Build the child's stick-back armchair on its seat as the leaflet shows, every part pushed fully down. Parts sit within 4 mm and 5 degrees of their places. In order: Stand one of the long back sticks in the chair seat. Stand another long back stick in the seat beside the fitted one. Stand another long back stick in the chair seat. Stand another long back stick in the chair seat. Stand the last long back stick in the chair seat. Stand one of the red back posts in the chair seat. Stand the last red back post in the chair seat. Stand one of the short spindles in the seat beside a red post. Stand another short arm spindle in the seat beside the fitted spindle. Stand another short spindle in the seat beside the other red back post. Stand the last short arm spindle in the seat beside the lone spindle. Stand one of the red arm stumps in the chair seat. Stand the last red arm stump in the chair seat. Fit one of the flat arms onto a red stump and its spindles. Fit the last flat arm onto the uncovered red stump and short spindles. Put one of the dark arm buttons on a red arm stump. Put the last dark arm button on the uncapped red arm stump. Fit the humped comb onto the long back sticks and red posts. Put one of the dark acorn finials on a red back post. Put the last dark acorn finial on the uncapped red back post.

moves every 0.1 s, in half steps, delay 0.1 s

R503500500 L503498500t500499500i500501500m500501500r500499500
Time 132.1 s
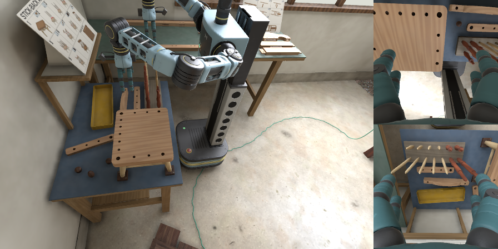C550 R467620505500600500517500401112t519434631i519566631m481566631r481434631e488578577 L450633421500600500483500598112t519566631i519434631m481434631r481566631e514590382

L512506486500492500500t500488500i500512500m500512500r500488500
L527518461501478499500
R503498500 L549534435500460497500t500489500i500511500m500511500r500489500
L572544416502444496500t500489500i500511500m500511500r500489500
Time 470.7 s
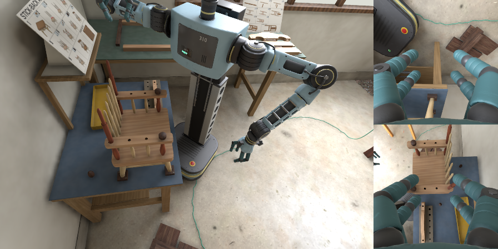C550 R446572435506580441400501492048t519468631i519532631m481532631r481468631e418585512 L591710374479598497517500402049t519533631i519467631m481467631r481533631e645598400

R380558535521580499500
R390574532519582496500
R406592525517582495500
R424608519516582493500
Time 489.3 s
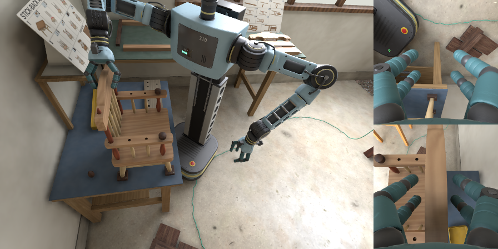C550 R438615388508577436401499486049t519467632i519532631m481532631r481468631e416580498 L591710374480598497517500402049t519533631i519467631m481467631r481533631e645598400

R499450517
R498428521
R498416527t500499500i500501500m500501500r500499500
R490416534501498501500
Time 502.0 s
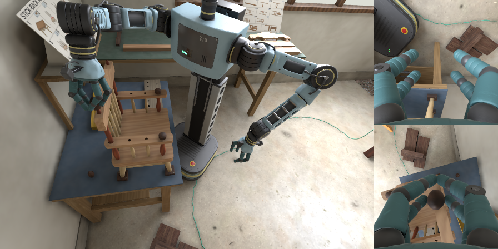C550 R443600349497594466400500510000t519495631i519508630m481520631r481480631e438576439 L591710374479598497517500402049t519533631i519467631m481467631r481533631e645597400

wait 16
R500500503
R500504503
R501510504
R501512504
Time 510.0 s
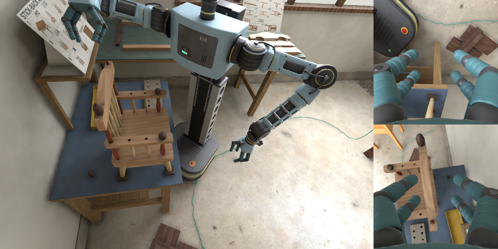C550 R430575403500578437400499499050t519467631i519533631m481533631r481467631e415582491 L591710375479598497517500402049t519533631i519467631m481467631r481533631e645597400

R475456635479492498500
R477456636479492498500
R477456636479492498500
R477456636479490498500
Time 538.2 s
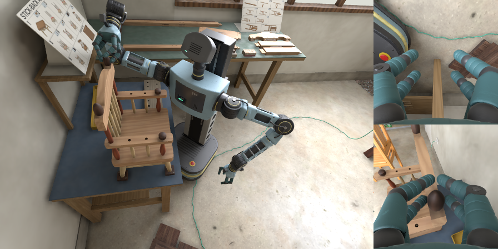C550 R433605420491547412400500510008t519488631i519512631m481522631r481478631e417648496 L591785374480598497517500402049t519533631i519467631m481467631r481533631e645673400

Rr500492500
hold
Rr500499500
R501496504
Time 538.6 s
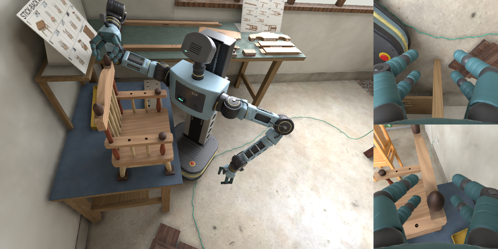C550 R433605420491547412400500510049t519467631i519532631m481532631r481467631e417648496 L591785374480598497517500402049t519533631i519467631m481467631r481533631e645673400

R501476513
R503452521
R505430531
R510426537
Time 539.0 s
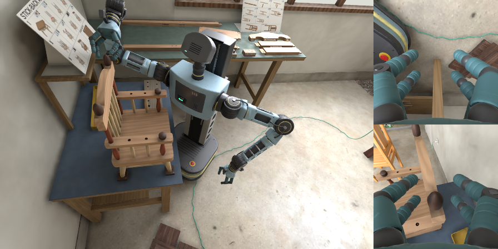C550 R433601422491547412400500510050t519467631i519533631m481533631r481467631e418646495 L591785374480598497517500402049t519533631i519467631m481467631r481533631e645673400

R532442555e521454508
R555466574e519466535
R573486596e516478559
R577496606e518484563 L501498501
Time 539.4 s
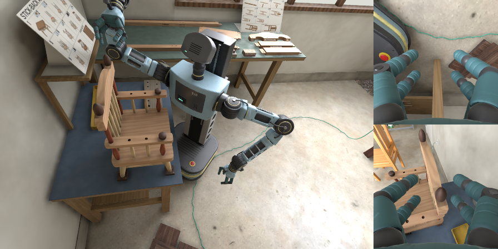C550 R438592431491547412400500510050t519467631i519533631m481533631r481467631e421638494 L591785374480598497517500402049t519533631i519467631m481467631r481533631e645673400

R566500597e518488560
R550502580e515492546
R529502552
hold
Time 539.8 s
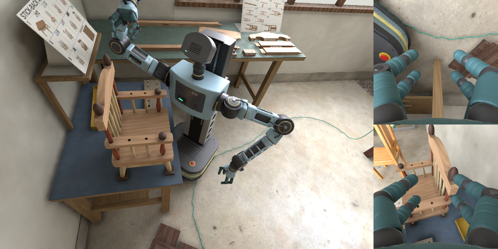C550 R448592446491546412401500510050t519467631i519533631m481533631r481467631e424636504 L591785375479598497517500402049t519533631i519467631m481467631r481533631e645673400

hold
hold
hold
hold
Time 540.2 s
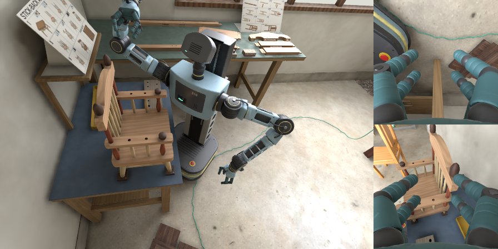C550 R449592448491547412400500510050t519467631i519533631m481533631r481467631e424636505 L591785374480598497517500402049t519533631i519467631m481467631r481533631e645673400

hold
hold
hold
hold
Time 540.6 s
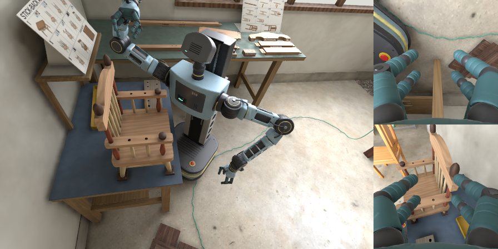C550 R449592448491547412400500510050t519467631i519533631m481533631r481467631e424636505 L591785374480598497517500402049t519533631i519467631m481467631r481533631e645673400

hold
hold
hold
hold
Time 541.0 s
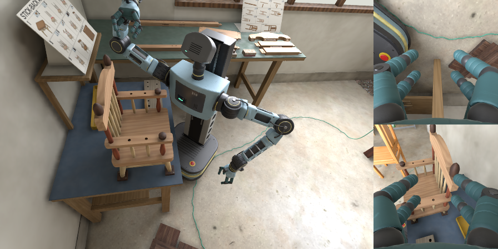C550 R449592448491547412400500510050t519467631i519533631m481533631r481467631e424636505 L591785374480598497517500402049t519533631i519467631m481467631r481533631e645673400

done
